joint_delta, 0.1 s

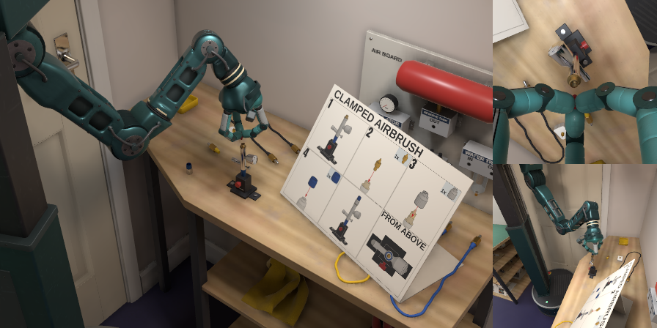R joints 45 28 106 -28 -102 -148, 363 -359 161, 1 0 -100, 2 100 0, 3, tips 0 -10 136, 9 5 137, -9 5 137. Torso joints 667. Camera -934 -701 1171, 75 19 -63, 24 -97 -1

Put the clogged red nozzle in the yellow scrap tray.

R441484505515529485497t500506495i489494491m511494491
